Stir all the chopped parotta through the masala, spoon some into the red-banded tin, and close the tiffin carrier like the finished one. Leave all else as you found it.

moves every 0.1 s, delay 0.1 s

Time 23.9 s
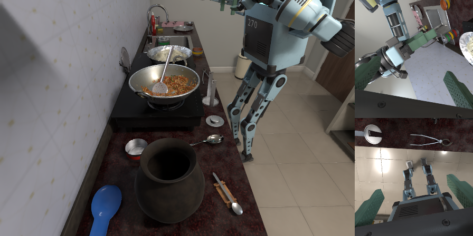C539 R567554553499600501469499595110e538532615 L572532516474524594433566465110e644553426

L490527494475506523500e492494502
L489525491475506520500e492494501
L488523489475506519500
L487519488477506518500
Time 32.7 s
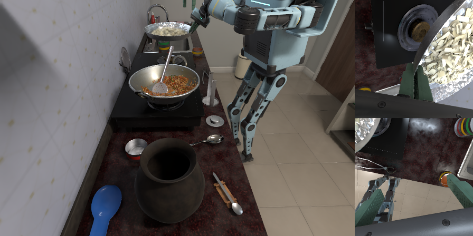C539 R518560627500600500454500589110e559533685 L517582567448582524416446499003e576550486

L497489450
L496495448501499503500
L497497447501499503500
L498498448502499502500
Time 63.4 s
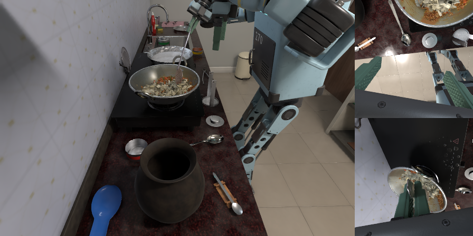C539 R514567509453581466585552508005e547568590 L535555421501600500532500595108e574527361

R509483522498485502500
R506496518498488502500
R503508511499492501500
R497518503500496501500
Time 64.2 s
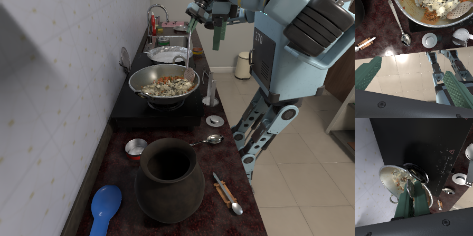C539 R512573516460579454580555524005e555573601 L535555421500600500532500595108e574527361

R468515488
R463511486
R461506486
R462502486
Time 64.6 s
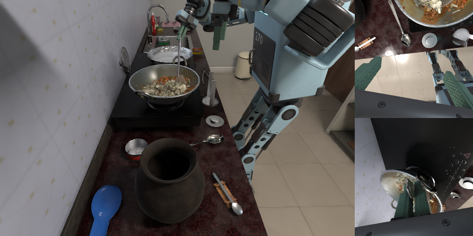C539 R498579510462580454580553526005e552576594 L535555421500600500532500595108e574527361

R465500487
R467498488
R470495490
R477485492
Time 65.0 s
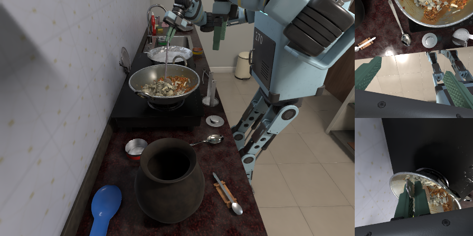C539 R484579505462580454580553526005e546573584 L535555421500600500532500595108e574527361

R484477494
R489476495
R492481497
R496489499
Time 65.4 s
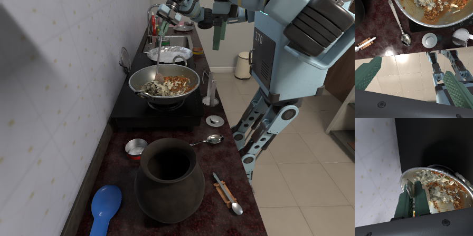C539 R477570502460580455580554525005e541567578 L535555421500600500532500595108e574527361

hold
hold
hold
hold
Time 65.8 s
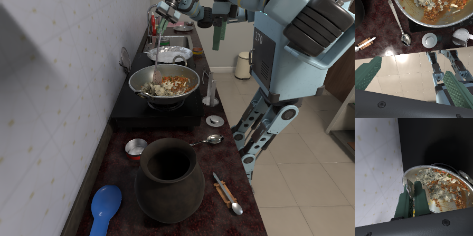C539 R476568502459579455580555524005e541565577 L535555421501600500532500595108e574527361

hold
hold
hold
R500495492502499502500
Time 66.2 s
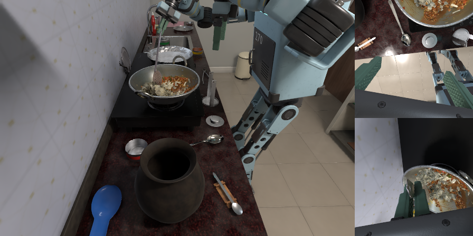C539 R476568502459579455580555524005e541565577 L535555421500600500532500595108e574527361

R499490483504498504500
R499483472508496507500
R498478464510495509500
R498473458511494511500e490474460
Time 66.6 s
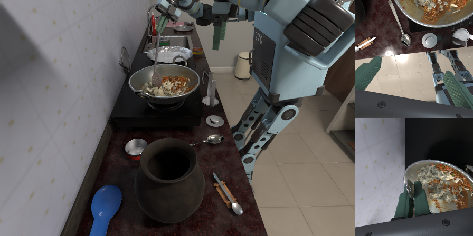C539 R476563493455580460574558533005e538560571 L535555421500600500532500595108e574527361

R498473457512493512500
R498473457513493512500
R498475459512494511500
R499484466509495509500
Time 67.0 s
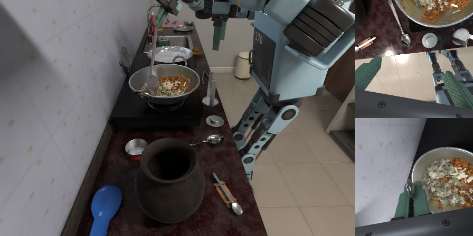C539 R475551474445578471560561552005e535547553 L535555421501600500532500595108e574527361

R499496477506497507500
R501510492503498504500
R505520505
R509522515
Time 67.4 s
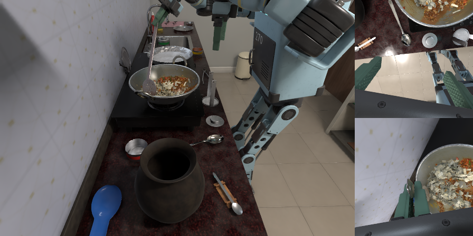C539 R475552466439575475552562559005e536542544 L535555421501600500532500595108e574527361

R513519520
R518516526e500518529
R521514531
R522510534
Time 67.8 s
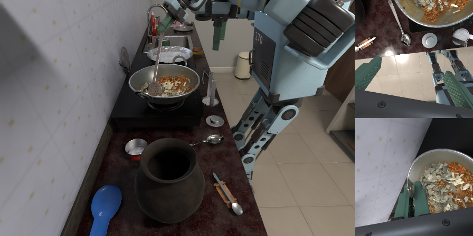C539 R482559476438574473551564557005e535551556 L535555421501600500532500595108e574527361

R523506535
R522504533
R520502529
R518497526
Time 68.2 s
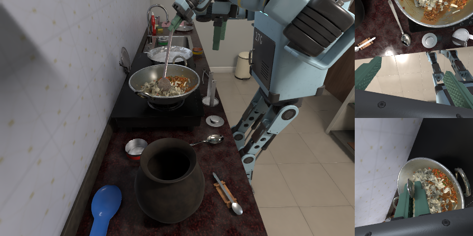C539 R491562491439574473551563558005e538556571 L535555421500600500532500595108e574527361

R516493524
R512485519
R510477515
R511475516
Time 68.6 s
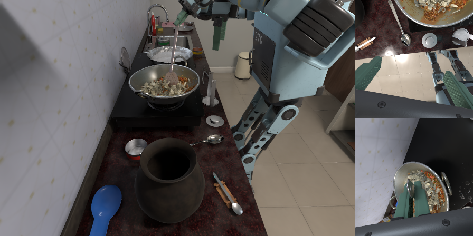C539 R497557500440575474552562559005e540555580 L535555421501600500532500595108e574527361

R514479520
R519485529498500501500e513493528
R524490536497500502500e521493540
R522497533
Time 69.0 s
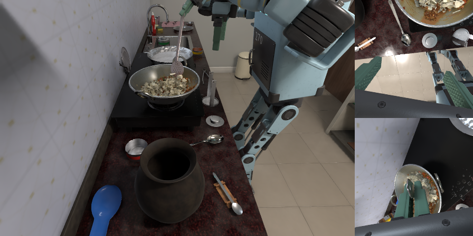C539 R505549511439575473551563558005e543550588 L535555421501600500532500595108e574527361

R516505523
R505516508
R497523496
R491524487
